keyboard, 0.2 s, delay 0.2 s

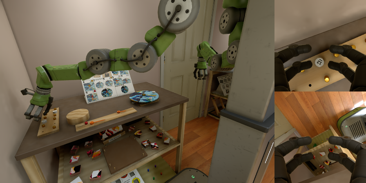R 507 286 1004, 0 100 0, 1 0 -100, 30, tips 18 -23 131, 18 23 131, -18 23 131, -18 -23 131. L -548 322 571, -44 90 -5, -12 0 99, 32, tips 19 24 131, 18 -24 131, -18 -24 130, -18 24 130. Base. Camera 1211, -2 34 94, 100 5 0

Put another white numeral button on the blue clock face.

L> d1 x1
